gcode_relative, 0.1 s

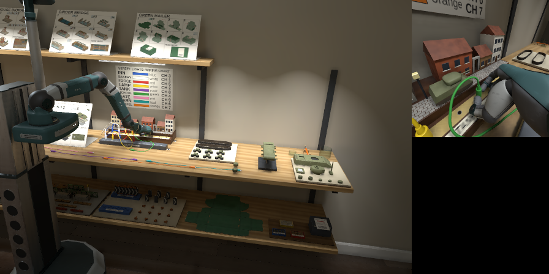R 360 651 42, -21 60 -77, 91 41 7, 7, tips 19 31 106, 18 61 107, 7 45 63. Base. Camera 1064 -1372 822, -13 93 -35, 99 15 4

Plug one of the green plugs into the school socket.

G91 G1 X0.0 Y0.0 Z0.0 A0.0 B0.0 C0.0 S12.9
M100 (middle) 0.0 0.3 1.4
